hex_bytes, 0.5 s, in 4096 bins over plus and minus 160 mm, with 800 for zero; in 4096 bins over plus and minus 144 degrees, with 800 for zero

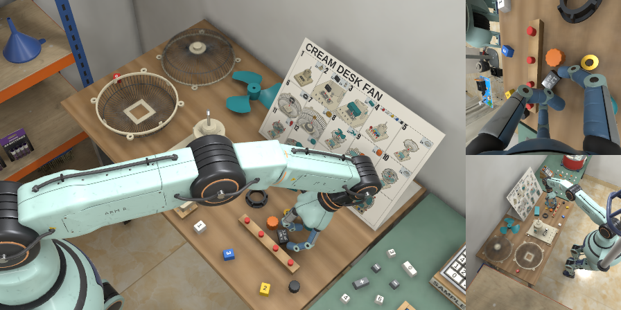R 122 1133 579, -59 80 -10, 79 60 14, 48, tips 0 25 108, 31 17 146, -31 18 146. Base. Camera 1168, 0 81 58, 100 0 0

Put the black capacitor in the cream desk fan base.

800832847800800800A5D8008097B4800800800800800800800800800
